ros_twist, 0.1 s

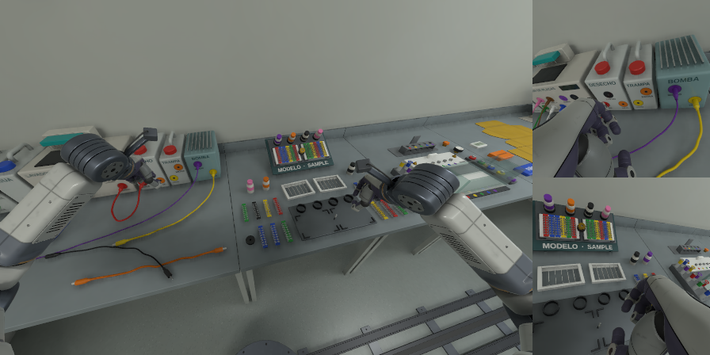R 476 -264 166, 12 27 -96, 91 -42 0, 13, tips 17 28 106, 17 66 108, 6 44 74, -10 40 66, -22 39 60. L 531 338 196, 20 -21 -96, -74 -67 0, 13, tips 17 -27 106, 17 -67 107, 7 -43 74, -10 -40 66, -21 -39 59. Base. Head 0 43. Camera 133 -3 581, 73 0 -68, 0 -100 0

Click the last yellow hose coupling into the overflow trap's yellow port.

right_twist: {linear: {x: 0.000, y: 0.000, z: 0.000}, angular: {x: 0.00, y: 0.00, z: 0.00}}
right_gripper: {position: 0.013}
right_thumb: {thumb_x: 0.000, thumb_y: 0.000, thumb_z: 0.000}
right_index: {index_x: 0.000, index_y: 0.000, index_z: 0.000}
right_middle: {middle_x: 0.000, middle_y: 0.000, middle_z: 0.000}
right_ring: {ring_x: 0.000, ring_y: 0.000, ring_z: 0.000}
right_little: {little_x: 0.000, little_y: 0.000, little_z: 0.000}
left_twist: {linear: {x: 0.000, y: 0.000, z: 0.000}, angular: {x: 0.00, y: 0.00, z: 0.00}}
left_gripper: {position: 0.013}
left_thumb: {thumb_x: 0.000, thumb_y: 0.000, thumb_z: 0.000}
left_index: {index_x: 0.000, index_y: 0.000, index_z: 0.000}
left_middle: {middle_x: 0.000, middle_y: 0.000, middle_z: 0.000}
left_ring: {ring_x: 0.000, ring_y: 0.000, ring_z: 0.000}
left_little: {little_x: 0.000, little_y: 0.000, little_z: 0.000}
cmd_vel: {linear: {x: -0.027, y: 0.109}, angular: {z: 0.25}}
head: {pan: 0.00, tilt: 0.00}
